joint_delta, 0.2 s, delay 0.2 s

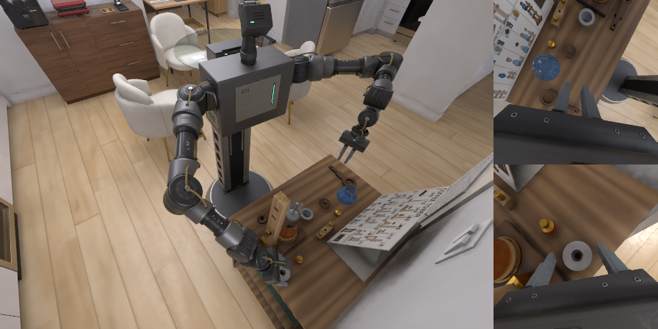R joints 80 32 -111 68 -29 13 -106, 678 -211 39, 30 49 -82, 85 -53 -1, 79. L joints 102 57 -102 124 -62 6 -92, 461 263 205, 11 -36 -93, -94 -33 1, 21. Torso joints 716. Base. Camera 795 -466 953, -54 34 -77, 52 86 2

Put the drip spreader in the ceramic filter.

R484492499482514500491474 B500500500
